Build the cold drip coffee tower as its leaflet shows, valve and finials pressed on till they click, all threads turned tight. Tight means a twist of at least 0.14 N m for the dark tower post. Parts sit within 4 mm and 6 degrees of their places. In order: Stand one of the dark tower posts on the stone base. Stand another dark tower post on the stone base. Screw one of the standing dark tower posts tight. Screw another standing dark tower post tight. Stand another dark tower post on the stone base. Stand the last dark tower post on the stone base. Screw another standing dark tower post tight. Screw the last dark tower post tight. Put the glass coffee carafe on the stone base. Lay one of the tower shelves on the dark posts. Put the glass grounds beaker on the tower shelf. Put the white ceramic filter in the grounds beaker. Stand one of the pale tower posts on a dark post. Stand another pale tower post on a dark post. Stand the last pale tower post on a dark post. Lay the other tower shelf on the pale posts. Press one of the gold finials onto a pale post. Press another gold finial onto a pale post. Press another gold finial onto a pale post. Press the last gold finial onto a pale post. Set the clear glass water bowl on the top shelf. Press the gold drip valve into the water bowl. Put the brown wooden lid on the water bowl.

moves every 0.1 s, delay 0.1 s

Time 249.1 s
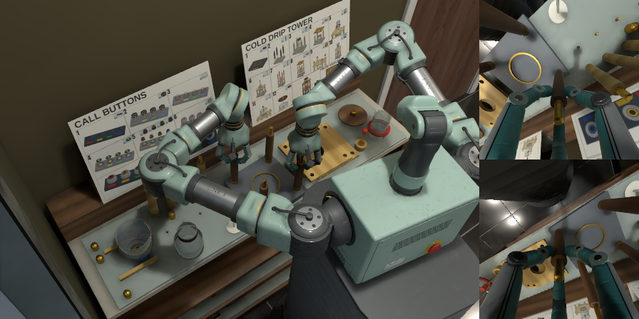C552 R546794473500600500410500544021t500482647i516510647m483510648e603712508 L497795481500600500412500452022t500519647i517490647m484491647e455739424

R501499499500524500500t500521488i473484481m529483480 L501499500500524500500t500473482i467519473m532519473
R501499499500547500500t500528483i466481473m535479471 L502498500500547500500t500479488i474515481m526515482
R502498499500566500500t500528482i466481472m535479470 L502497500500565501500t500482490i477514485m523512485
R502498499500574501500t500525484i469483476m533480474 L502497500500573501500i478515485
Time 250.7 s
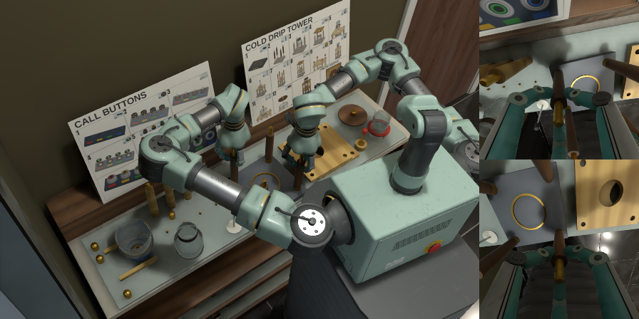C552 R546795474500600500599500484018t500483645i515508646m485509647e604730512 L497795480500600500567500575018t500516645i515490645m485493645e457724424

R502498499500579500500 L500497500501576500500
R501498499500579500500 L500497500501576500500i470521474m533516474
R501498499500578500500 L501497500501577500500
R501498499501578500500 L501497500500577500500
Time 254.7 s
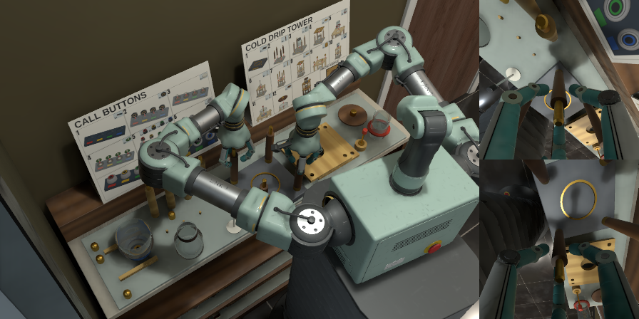C552 R546794473500600500501500600037t500474646i523513647m477513646e603718510 L497795481500600500448500586036t500526646i523487646m477487646e456729424

R501499500500422500500 L501499499500423500500
R502499499500421500500 L502499499500423501500
R501499499500434500500 L502498499500424501500
R501498499500457500500 L502498499500424500500
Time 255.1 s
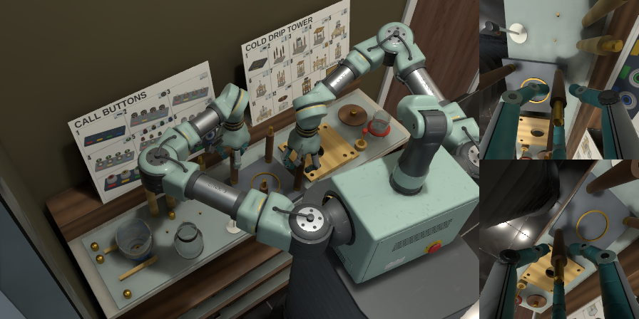C552 R546795473500600500425500566037t500474646i523513647m477513646e603714509 L497795481500600500402500518036t500526646i523487646m477487646e455734424

L501499499500436500500
L501499500500458500500
hold
hold
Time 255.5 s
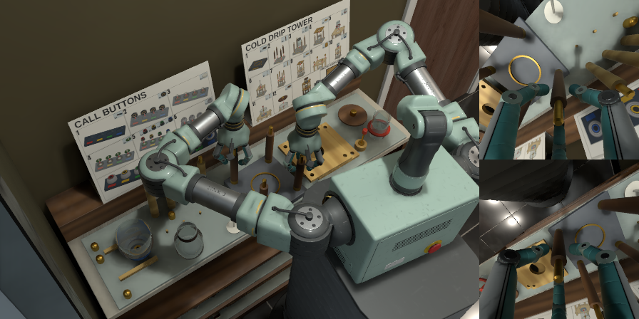C552 R546794473500600500410500544037t500474646i523513647m477513646e603712508 L497795481500600500411500455036t500526646i523487646m477487646e455738424

hold
hold
Rt500503500i496498500m503499500 L501498499500500500500t500497500i497502500m503501500
Rt500511500i490494500m510495500 Lt500489500i490506500m510505500
Rt500511500i489494500 Lt500489500
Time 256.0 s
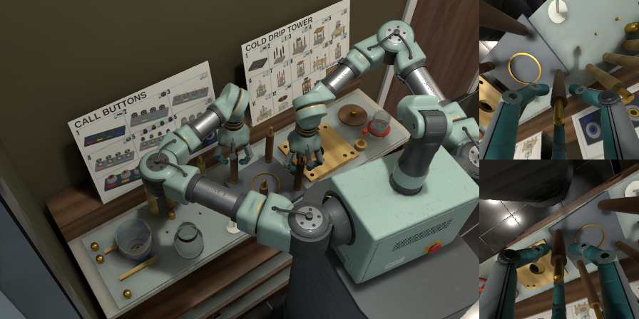C552 R546794473500600500410500544035t500474646i522513647m477513646e603712508 L497795481500600500412500452035t500526646i522487646m478487646e456739424

Rt500505500i498499499m505497500 Lt500496500i498501500m502501500
R502499499500499500500t500507496i490494494m510494494 Lt500493496i489506494m509506495
R502500500500503500500t500517490i478487484m522487485 L502499499500504500500t500484490i478513485m520512486
R501499500500524500500t500524485i470483477m530482477 L502499500500523500500t500481489i474515482m524514483
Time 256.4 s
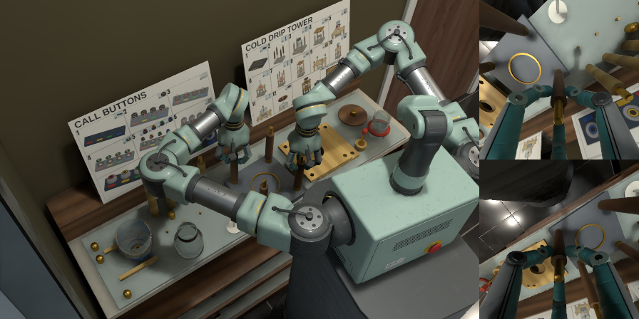C552 R546794473500600500410500544021t500482647i516509646m483510647e603712508 L497795481500600500412500452021t500518646i517490647m484491646e456739424

R501498499500548500500t500520488i474485481m526484481 L502498499500546500500i475515483m523513485
R501498499500566500500t500518490i477487484m523486484 L501498499500564500500i476515484e500483500
R502498499500574500500 L501498500500573500500i477515484m523511485
R502498499500577500500t500520488i474485481m526484481 L501498500500576500500t500480488i474517481m526513482
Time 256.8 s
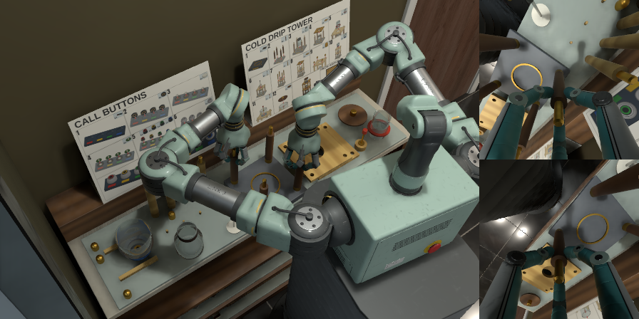C552 R546795473500600500434500575018t500483645i514508645m485510646e603714509 L497796481500600500401500488018t500517645i515490645m485492645e456736424

R502498499500578500500t500523486i471483478m529482477e503519506 L501498499501577500500t500477486i471519477m529515478
R501498499500579500500t500526484i468481474m531480474 L501498499501577500500t500475484i468520473m532517475
R502498499500579501500 L501498499501577500500
R502498499500578500500 L501497499500576500500
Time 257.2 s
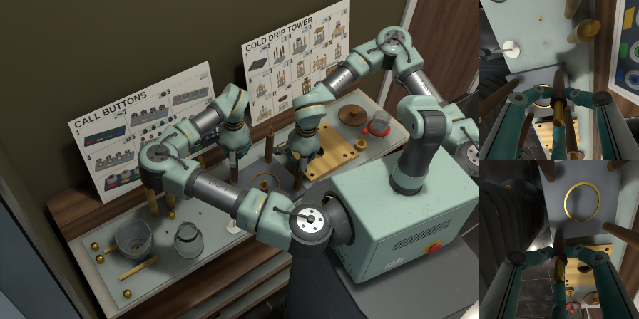C552 R546795473500600500512500599018t500483645i515508645m485510645e603719510 L497796481500600500425500566018t500516645i515490645m485492645e456731424

R502498499500578500500 L501497499500576500500i469521474
R502498499500578500500 L501497499500576501500
R502498499500579500500 L501497500501577500500
R502498499500578500500e501524503 L501497500501577500500
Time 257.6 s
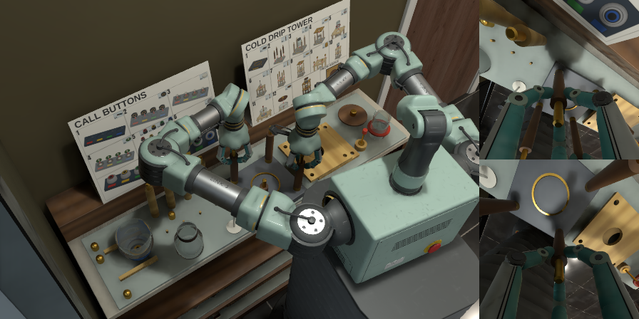C552 R546795474500600499583500555018t500483645i515508645m485510645e604725512 L497796481500600500499500600018t500516645i515490645m485492645e456727424

R501498499500578500500 L501497500500577500500
R501498499500578500500 L501497500500577500500
R501498499500579500500 L500498500500577500500m533515475
R501498498500579500500 L500498500501577500500
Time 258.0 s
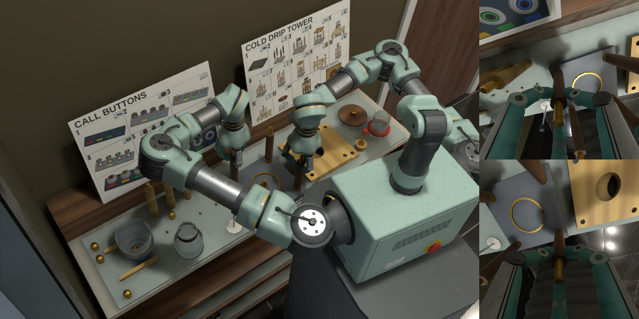C552 R546795474500600500596500473018t500483645i515508645m485509645e604732513 L497796480500600499574500567018t500516645i515490645m485492645e457723425

R501498498500578500500 L500497500501577500500
R501498499500578500500 L500497500501577500500
R501498499500578500500i468482475m530479474e498527498 L501497500500577500500
R501498499500578500500 L501498501500577500500
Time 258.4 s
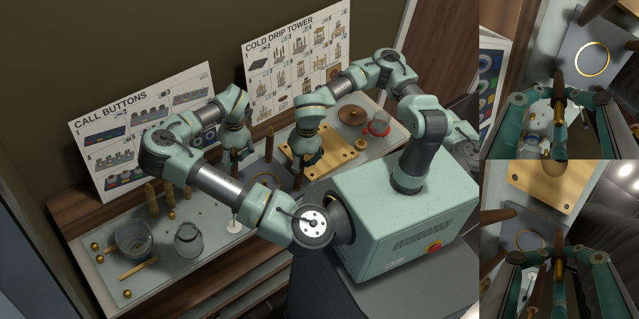C552 R546795474500600500542500409018t500483645i515508645m485509645e604739513 L497796480500600500599500489018t500517645i515491645m485492645e458719425

R501498499500574500500 L501498501500577500500
R501498499500554500500 L501497501500576500500
R501498499500531500500 L501497501501573500500
L501497501501553500500
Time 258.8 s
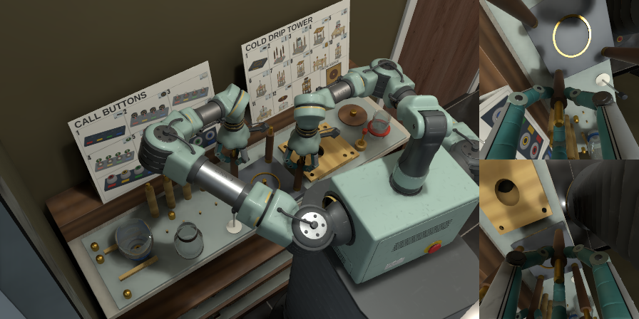C552 R546795473500600500465500406018t500483645i514508645m485509645e604747512 L497796480500600500558500419018t500517645i515491645m486492645e459716425

Rt500521488i474486482m525482481 L502497500500531500500
Rt500518490i477488486m522484484
Li469521474
hold
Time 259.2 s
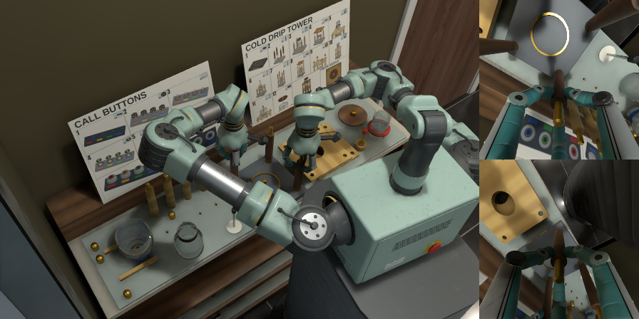C552 R546795473500600500455500411018t500483645i514508645m485509645e603748512 L497796480500600500516500401018t500517645i515491645m486492645e459715425

hold
Rt500510495i488493494m512492493 Lt500487493i482512489m518508490
Rt500501500i499500500m501500500 Lt500499500i499500500m501500500
Rt500499500i501501500m499501500 Lt500501500i501499500m499499500
Rt500498500i502501500m498501500 L502498500t500502500i502499500m498499500
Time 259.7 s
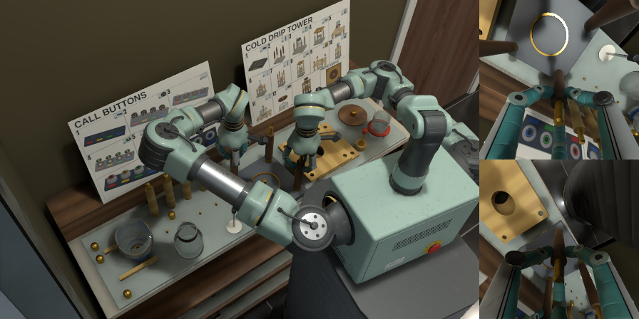C552 R546795473500600500455500411021t500481646i516509646m484509646e603748512 L497796480500600500515500401021t500519646i516490646m484492646e459715425

Rt500497499i503502499m497501499 Lt500503499i503499499m498498499
R502499499500496500500t500495500i505503500m495502500 L501499500500496500500t500503499i503498499m498498499
R502499499500476500500i505503501m496503501 L501499499500476500500i502498500e500501501
R502499499500453500500t500497501m497502501 L501499499500454500500t500501500i502499500m498499500
